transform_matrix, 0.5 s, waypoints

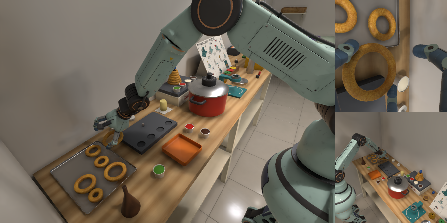R 673 234 78, 60 27 -75, 75 -52 41, 90, tips 0 -60 147, 38 22 146, -47 29 147. Base. Camera 115 500 545, 53 -64 -55, -79 -61 -5
matrix: 0.281 0.752 0.597 0.673 0.809 -0.520 0.274 0.234 0.516 0.406 -0.754 0.078; gripper: 0.090; thumb: 0.000 -0.060 0.147; index: 0.038 0.022 0.146; middle: -0.047 0.029 0.147
base: 0.000 0.000 0.000

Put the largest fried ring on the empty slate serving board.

matrix: 0.281 0.753 0.596 0.671 0.809 -0.519 0.275 0.221 0.516 0.405 -0.755 0.076; gripper: 0.078; thumb: 0.000 -0.053 0.147; middle: -0.040 0.021 0.147
base: -0.001 0.000 0.000
